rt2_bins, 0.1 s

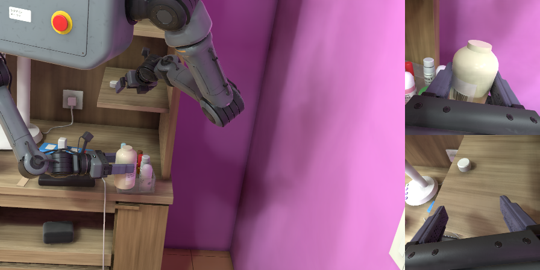R 567 18 980, 60 52 -61, 65 -76 0, 94. L 325 -71 817, 63 -77 -7, -77 -64 0, 64. Base. Camera -1030 -557 1560, 90 17 -39, 24 -96 14

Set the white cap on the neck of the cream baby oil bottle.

0 138 140 128 128 128 128 0 128 128 128 128 128 128 109 128 128 128
